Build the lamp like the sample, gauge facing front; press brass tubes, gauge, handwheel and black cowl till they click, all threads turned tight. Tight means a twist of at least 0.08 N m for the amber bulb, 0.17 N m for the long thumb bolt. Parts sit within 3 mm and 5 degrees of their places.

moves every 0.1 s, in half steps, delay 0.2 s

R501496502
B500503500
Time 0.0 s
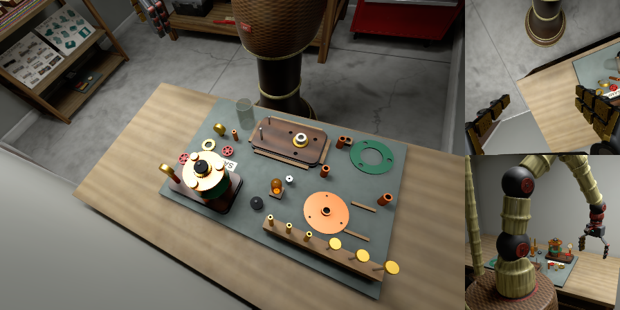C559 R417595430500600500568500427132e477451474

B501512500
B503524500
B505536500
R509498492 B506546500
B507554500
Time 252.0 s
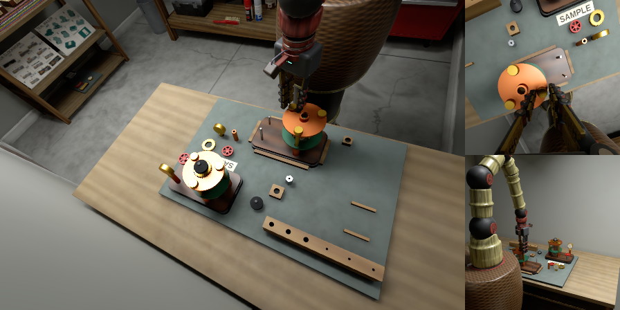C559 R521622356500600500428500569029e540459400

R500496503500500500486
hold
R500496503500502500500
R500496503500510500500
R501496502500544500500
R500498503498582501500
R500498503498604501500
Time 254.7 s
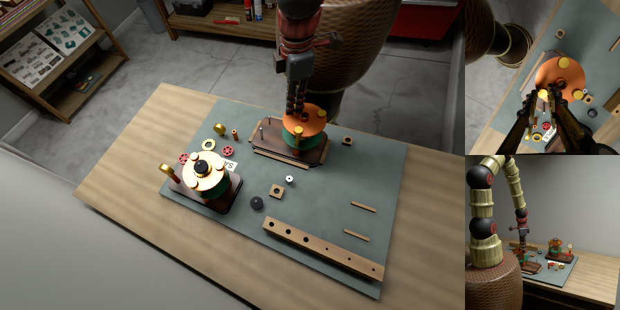C559 R520622355500600500506500400022e540460400

R502496506500608500500
R502496506498608501500
R502496506498608501500
R502496506500608500500
R501496504500602500500
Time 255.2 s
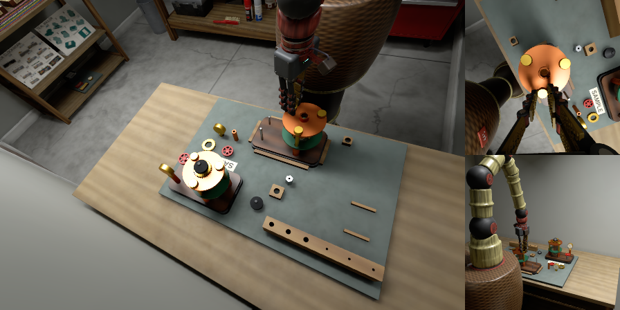C559 R520622355500600500419500441022e540460400

R501496504500564500500
R501496504500524500500
hold
hold
R501496504500498500510
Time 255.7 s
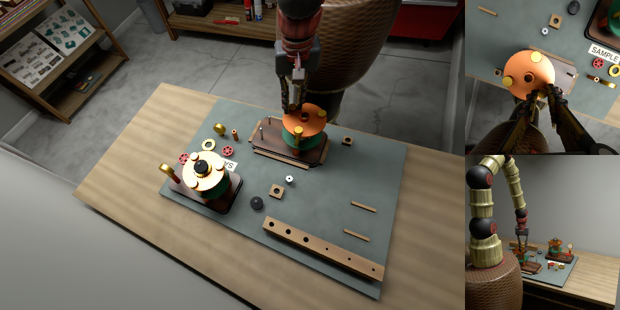C559 R520622355500600500400500506022e540460400

R501496504500498500507
hold
hold
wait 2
R500496503498498501500
R500492503498486501500e502504506
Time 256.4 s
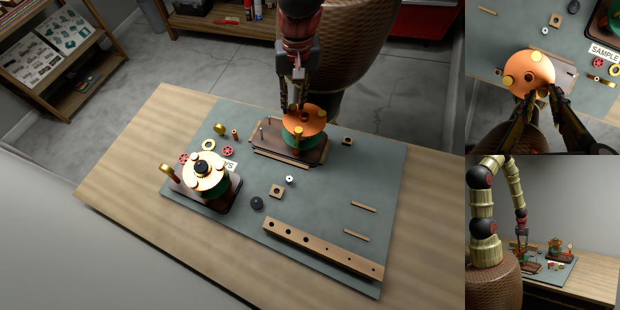C559 R520622356500600500400500506029e540460400

R500488503500466500500
R500488503500432500500
R498490501500406500500
R500494503502392499500
R498494501502390499500
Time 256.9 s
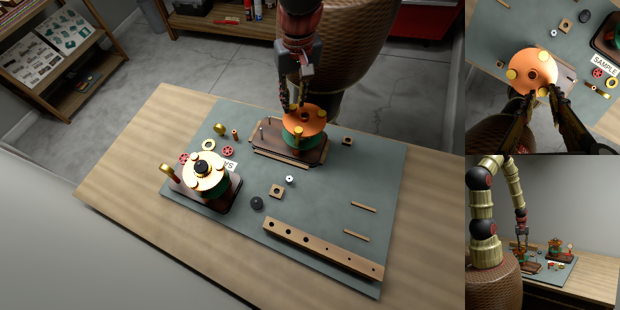C559 R520620356499600500402499479029e541459402

R498492501500390500500
R500492503500390500500
R500494503500390500500
R500496503500390500500
R500498503500388500500
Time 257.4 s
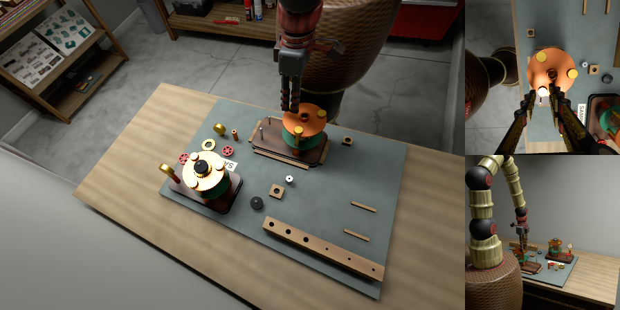C559 R520619355499600500466500406029e541458403

R500498503500388500500
R501498502502390499500
R501496502500390500500
R501496502500390500500
R501496504500390500500
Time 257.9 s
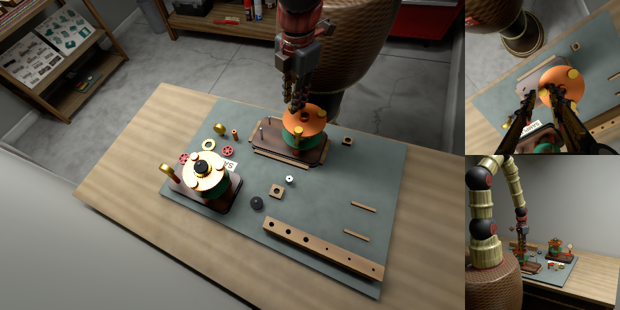C559 R520619355500600500563500422029e541459402

R500498503500390500500
R500498503500390500500
R501500502500390500500
R503500503500390500500
R501502504500390500500
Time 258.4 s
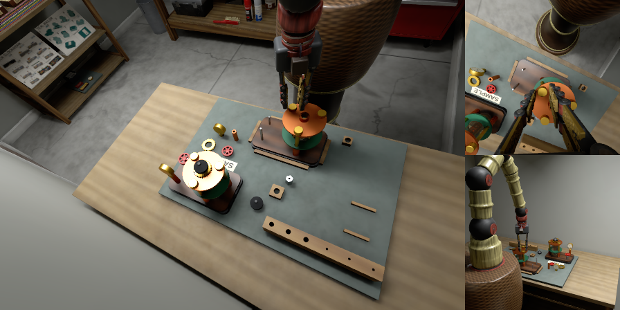C559 R520619355500600500599500513029e541458402

R501502504500390500500
R501500504500390500500
R500500503500388500500
R500500503500388500500
R501502504500390500500
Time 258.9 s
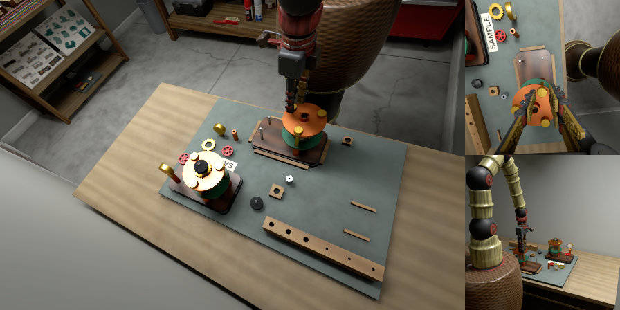C559 R520620355500600500541500591029e540459401

R501502504500390500500
R501502504500394500500
R500500503500420500500
R500498503500450500500
R500498503500476500500
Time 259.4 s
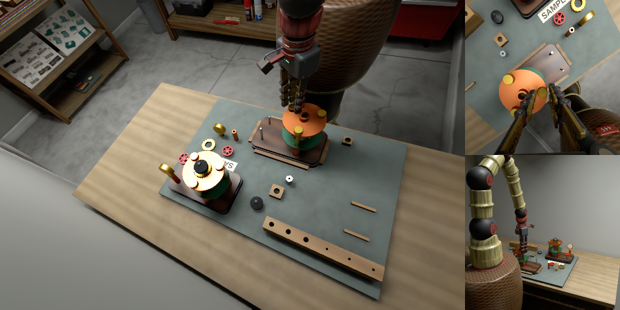C559 R521621355500600500444500583029e540460400

hold
hold
hold
R501496504499500498486
hold
hold
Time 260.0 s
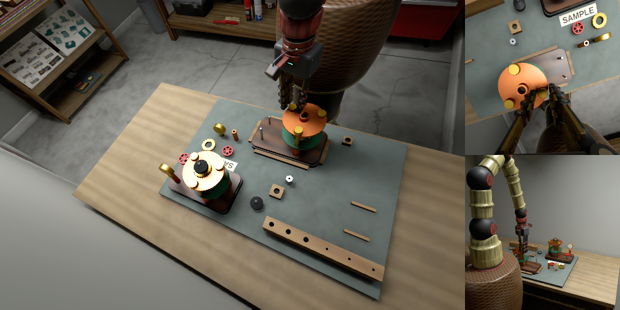C559 R520622355500600500426499568029e540460400

R500498503498508501500
R500498503498546501500
R500496503500584500500
R500496503500602500500
R500496503500606500500
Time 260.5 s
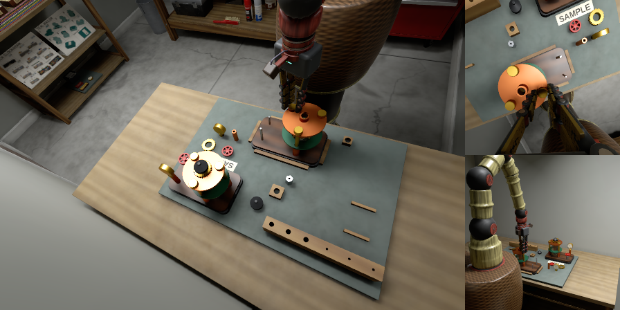C559 R521622355500600499436500577023e540460400

R500496503500608500491
R500496503500608500500
R498496504500608500500
R498496504500608500500
R498496504500608500500
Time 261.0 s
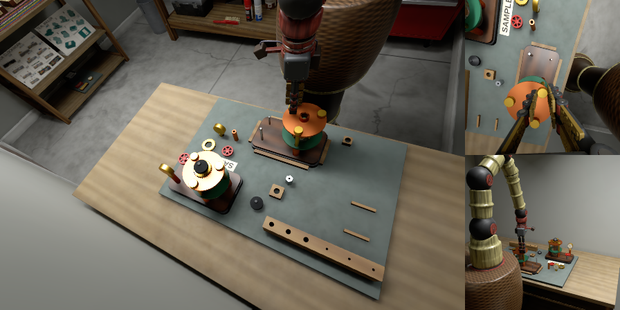C559 R521622355500600500528500596022e540460400

R499496506500608500500
R499496506500608500500
R499496506498608501500
R499496506498608501500
R501496507500610500500
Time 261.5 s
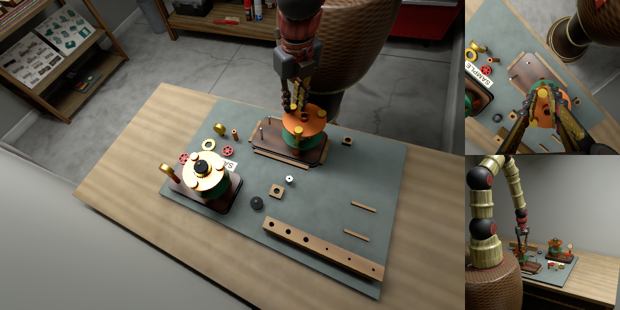C559 R520622355500600500596500528022e540460400

R501496507500610500500
R501496504500610500500
R501496504500608500500
R501496504500608500500
R501496504500608500500
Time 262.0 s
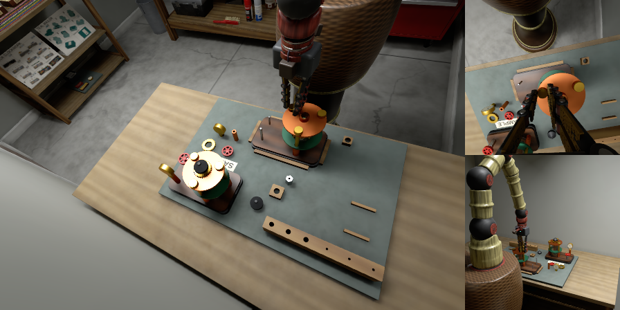C559 R520622355499600499575500434022e540460400

R501496504500608500500
R502496506500608500500
R502496506500608500500
R502496506500608500500
R502496506500608500500
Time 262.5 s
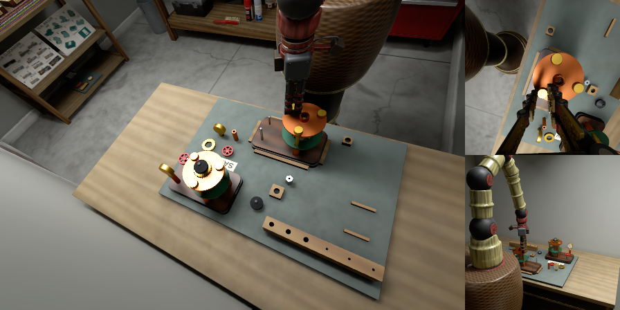C559 R520622355499600500485500401022e540460400

R502496506500608500500
R502496506498608501500
R502496506498608501500
R501496504498600501500
R501496504500562500500
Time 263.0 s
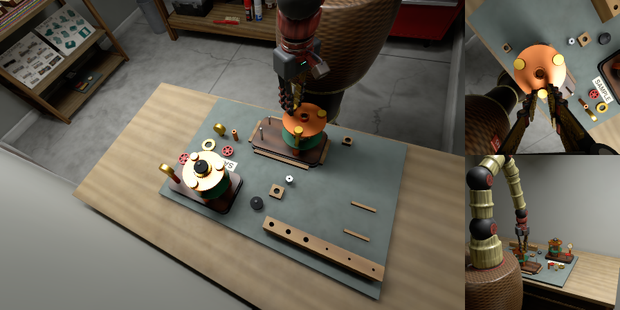C559 R520622355500600500409500459022e540460401

R501496504500524500500
hold
hold
R501496504500498500510
R501496504500498500507
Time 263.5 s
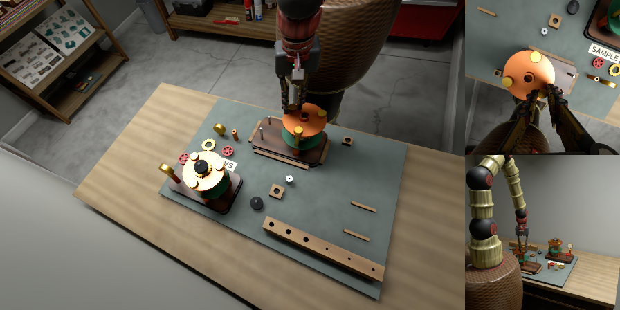C559 R520622355500600500400500507022e540460401

hold
hold
hold
hold
R500496503500498500500
R500490503500484500500
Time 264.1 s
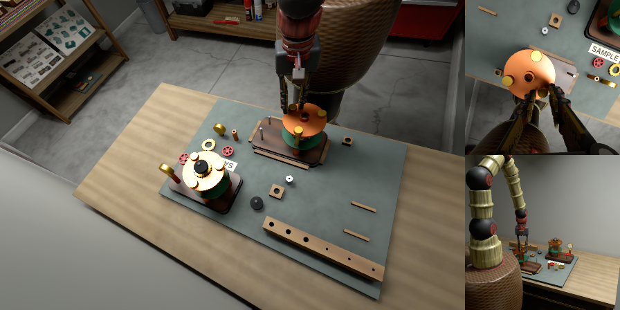C559 R520622356500600500400500506029e540460401

R500486503500464500500
R500486503500434500500
R500490503500406500500
R498492501500392500500
R498494501500390500500
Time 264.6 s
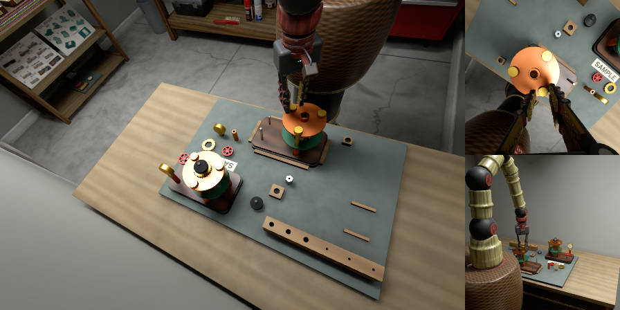C559 R520620356500600500405500470029e541459402

R500494503500388500500
R500494503500388500500
R500494503500390500500
R500496503502390499500
R500498503502388499500
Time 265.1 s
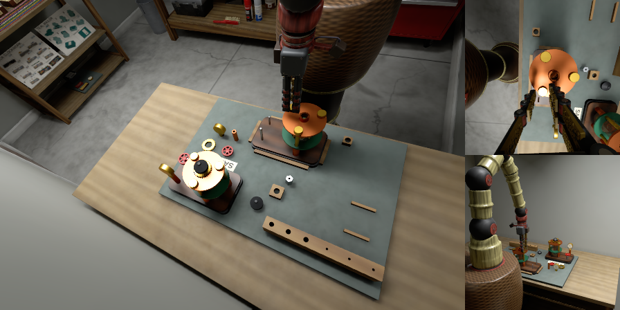C559 R520619355499600500467499406029e541458402

R500498503500388500500
R500496503500390500500
R501496502500390500500
R501496502500390500500
R501498502500390500500
